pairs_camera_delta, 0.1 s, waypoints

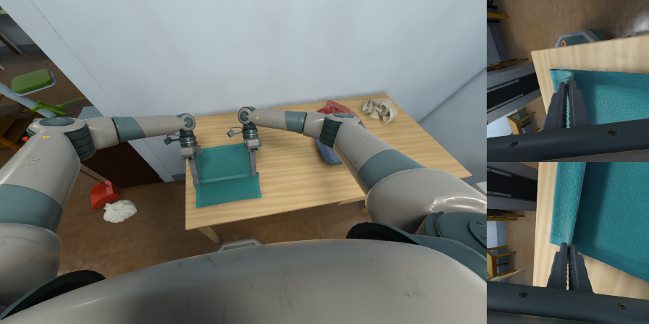R 48 51 753, 10 95 30, -12 -28 95, 4. L -209 87 729, 11 95 29, -12 -28 95, 6. Base. Head -9 57. Camera 1524, 0 -54 -84

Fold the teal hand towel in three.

R: position x=-4 y=-3 z=+28 rotation rx=-7.0 ry=+0.7 rz=-0.7 grip=-3 | L: position x=-4 y=-1 z=+29 rotation rx=-7.0 ry=+0.7 rz=-0.5 grip=+2 | base forward=+0 left=+0 turn_left=+0.0 | head pan=+0.3 tilt=-0.2
